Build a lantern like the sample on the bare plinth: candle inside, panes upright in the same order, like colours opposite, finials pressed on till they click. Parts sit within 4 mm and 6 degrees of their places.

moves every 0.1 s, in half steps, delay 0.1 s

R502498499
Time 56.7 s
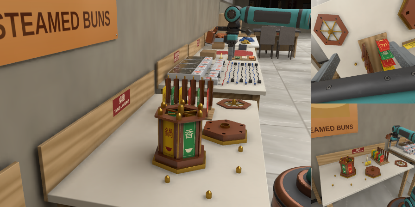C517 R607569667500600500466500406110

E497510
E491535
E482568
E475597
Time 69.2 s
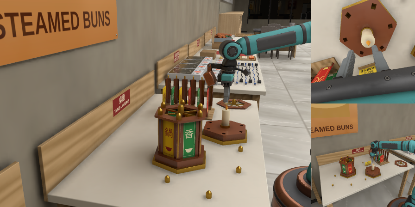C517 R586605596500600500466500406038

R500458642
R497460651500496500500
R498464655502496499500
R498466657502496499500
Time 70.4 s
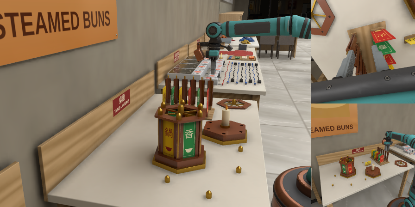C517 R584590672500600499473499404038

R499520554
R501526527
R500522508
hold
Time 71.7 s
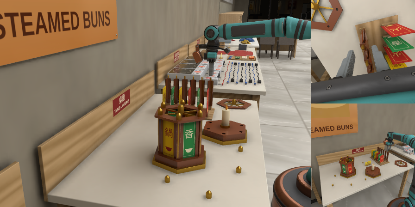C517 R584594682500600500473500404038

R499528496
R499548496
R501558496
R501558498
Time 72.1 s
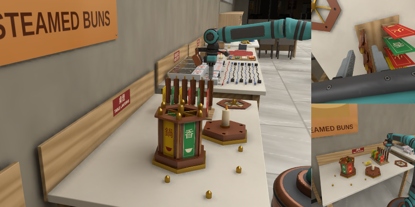C517 R584600682500600500473500404038

R501552498
R502540499
R501530498
R501516498
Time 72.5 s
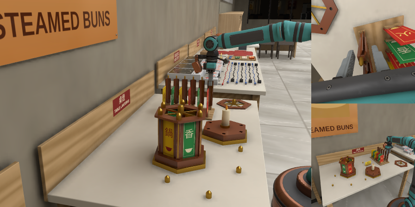C517 R584609681500600500473500404038

R501506498
hold
R502498499500500500462
hold
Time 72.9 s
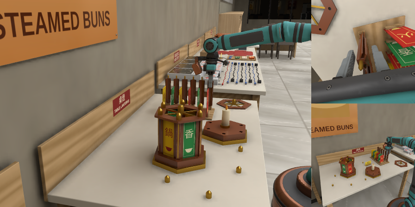C517 R584611681500600500473500404038

hold
hold
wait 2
R501470498
R501442498
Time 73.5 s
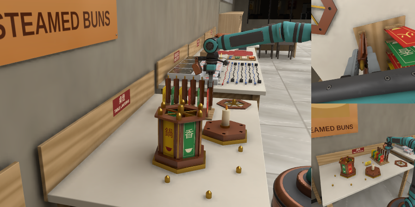C517 R584611681500600500473500404017

R501410498
R501396496
R507400481500496500500
R515412463500490500500
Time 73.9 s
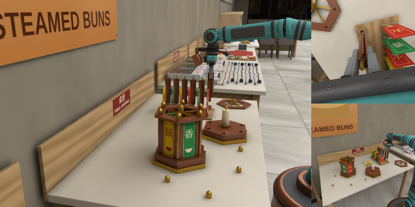C517 R584596681500600500473500404017

R523426434500470500500
R529432410500448500500
R532440396500430500500
R530444392500422500500
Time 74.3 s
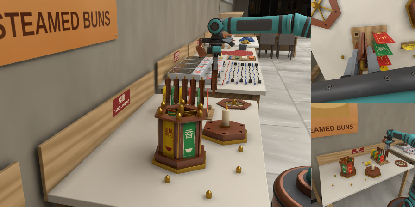C517 R587585672500600500489500401017

R526446392498418500500
R521448392498418500500
R518448389498416500500
R514450387498416499500
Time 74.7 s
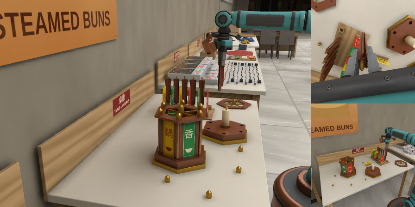C517 R592574651500600500542500409017

R512450388498416499500
R507452389500416500500
R504452388500416500500
R499452388500416500500
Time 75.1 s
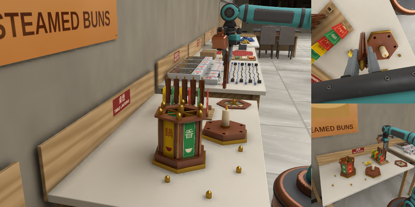C517 R593567634500600500578500437017

R495456385497416499500
R490460386497416499500
R486466385498418499500
R482474383500418500500
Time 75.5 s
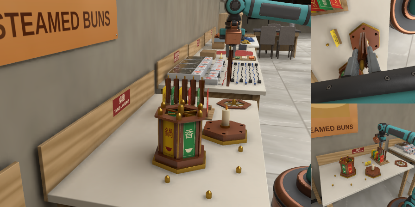C517 R592558611500600500599500490017

R477486381500416500500
R473498381498416500500
R469516387498416500500
R468534393498416499500
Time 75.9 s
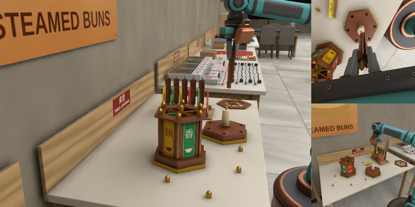C517 R588556591500600501592500539017

R469558406498416499500
R473578419498416499500
R481592440499420501500
R484600458498426501500
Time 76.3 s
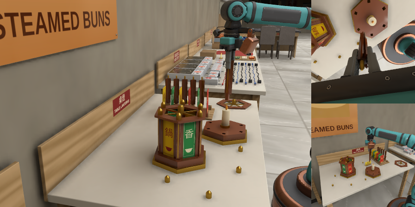C517 R583565576500600500566499575017

R492598477498440501500
R495592487500458500500
R500574494500476500500
R503554497
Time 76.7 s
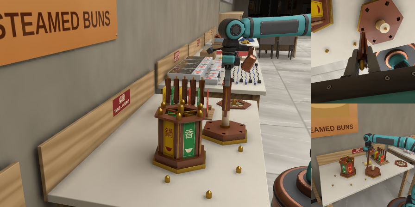C517 R580584570500600500530500595017

R502530499
R502512501
hold
hold
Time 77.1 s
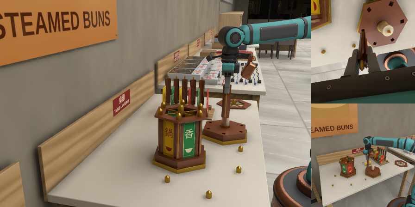C517 R580590570500600500528500596017

hold
hold
hold
R503496503
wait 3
R502510501
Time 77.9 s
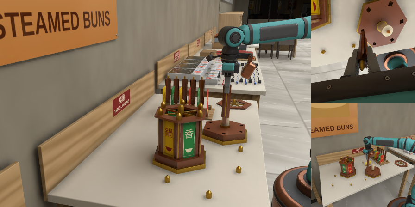C517 R580590570500600500528500596017

R502524501
R502538501
R502542501
R502540501
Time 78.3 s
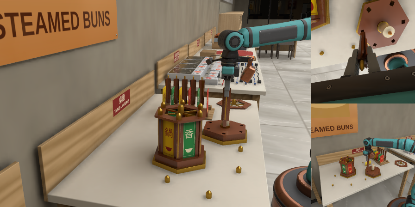C517 R580595570500600500528500596017

R502536501
R502528501
R502522501
R502516501
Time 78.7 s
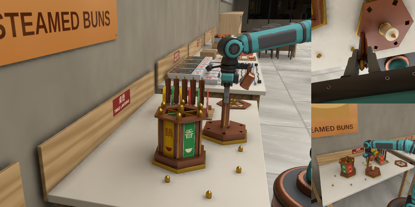C517 R581602570500600500528500596017

R502514501
hold
hold
hold
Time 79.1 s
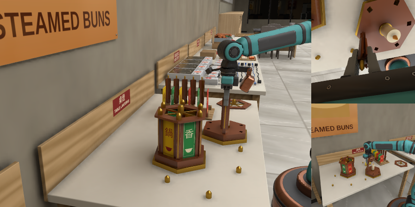C517 R580604570500600500528500596017

hold
R502510499
R502520499
R502526501
R502522501
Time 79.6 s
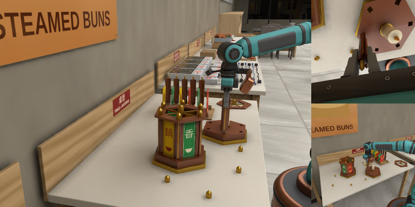C517 R580607570500600500528500596017

hold
R504504501500500500513
hold
hold
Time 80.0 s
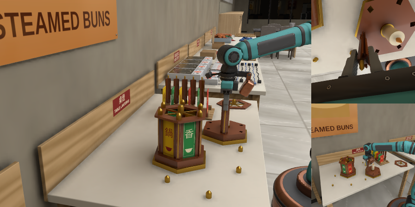C517 R581609570500600500528500596030

hold
R502494501
R502472501
R502446501
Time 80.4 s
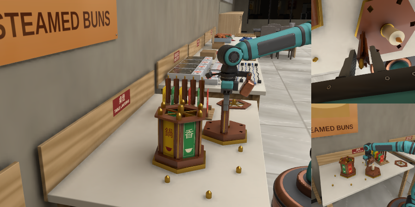C517 R581609570500600500528500596030

R502420501
R502412506500502500500
R500424527500508500500
R497444553500518500500
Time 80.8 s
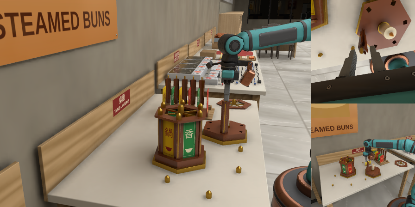C517 R581596571500600500529500596030

R496462576500538500500
R495472590500558500508
R496478597500574500500
R495484598500580500500
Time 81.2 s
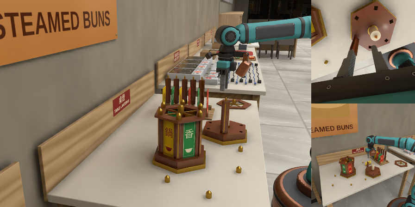C517 R579589584500600500551500586038

R495486598500582500500
R494488599501582501500
R495488600502582501500
R496488599502582501500
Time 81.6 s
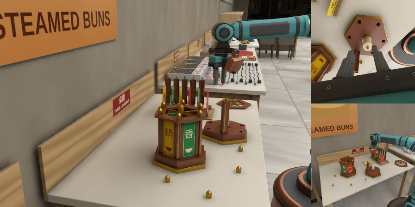C517 R578587601500600499586500550038

R495488598500582500500
R494490600501582498500
R495490599502582500500
R495490600502582500500
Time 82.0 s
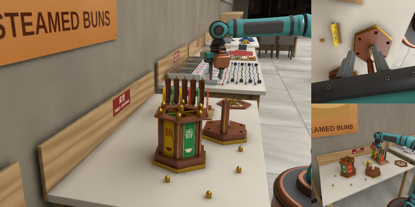C517 R577586618500600499600500502038

R496492598502582500500
R494494598500582500500
R494494598500582500500
R496492598503582501500
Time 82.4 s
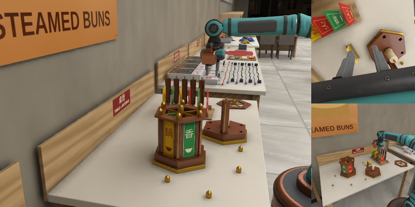C517 R575585636500600499589499454038

R495494599503582501500
R495496599503582500500
R494498598500582500500
R496498599500582500500
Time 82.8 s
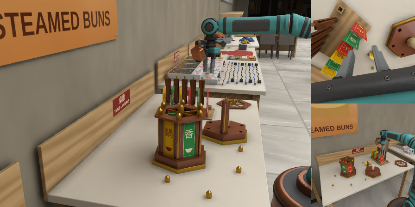C517 R574584651500600500560500420038

R495500598500582500500
R494504597502580501500
R496508592502576501500
R496514584502568500500
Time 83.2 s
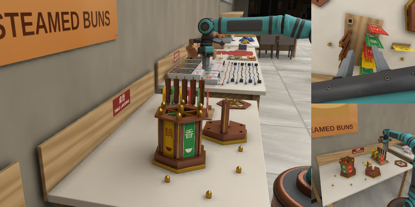C517 R573585671500600499508499400038

R496524576502554500500
R497534564502540500500
R499540541502524500500
R500538520
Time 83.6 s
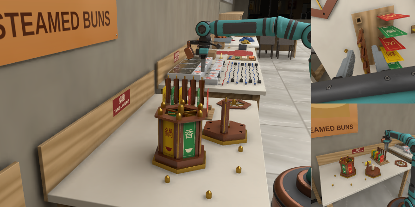C517 R572590684500600500476500403038

R501526504
R502512499500500500500
hold
R501498498
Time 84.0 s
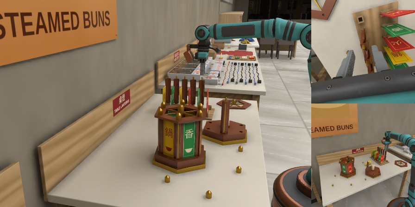C517 R572594686500600500473500404038

hold
hold
hold
R501496496
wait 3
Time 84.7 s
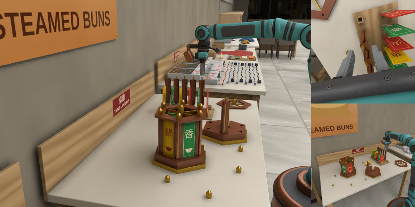C517 R572594685500600500473500404038

hold
R499512498
R499528498
R499548496
R499558498
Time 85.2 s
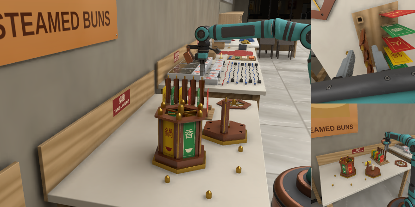C517 R572596685500600500473500404038

R499558498
R501554498
R501540498
R501530498
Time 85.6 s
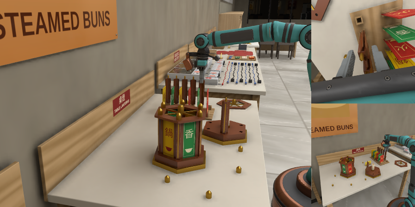C517 R571607685500600500473500404038

R502516499
hold
hold
hold
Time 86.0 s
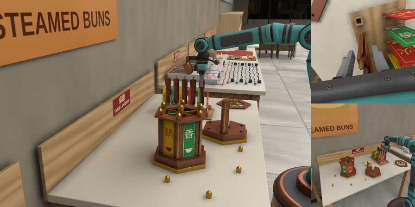C517 R571611685500600500473500404038

R501496498500500500462
hold
hold
hold
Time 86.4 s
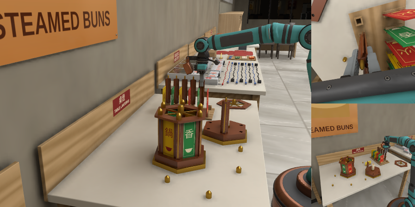C517 R571611685500600500473500404018

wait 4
R502472499
R502442499
R502406499
R503388497500502500500
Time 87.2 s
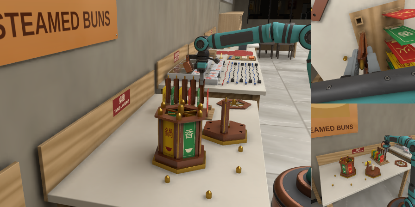C517 R571609685500600500473500404017

R513388488500506500500
R530400475500514500500
R560420449500532500500
R585438425500552500500
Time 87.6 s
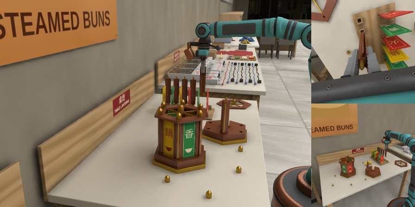C517 R573589683500600500470500405017

R602456400500568500500
R608468387500578500500
R602480376500582500500
R594490368500582500500
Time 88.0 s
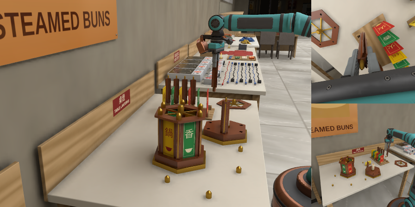C517 R589580668500600500438500422017

R582496360500582500500
R570500353498584499500
R556504345498584499500
R541506342498584499500
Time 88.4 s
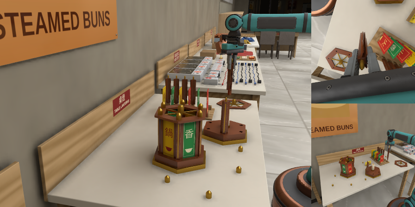C517 R604579644500600501407500462017

R526508339498582499500
R511510338498584500500
R497512336498584500500
R482514337498582500500
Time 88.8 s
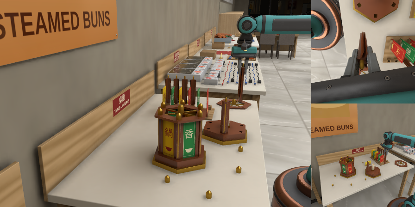C517 R610581617500600501401500512017

R472514344498580501500
R464516355498574501500
R463518374497558499500
R464522398497540500500
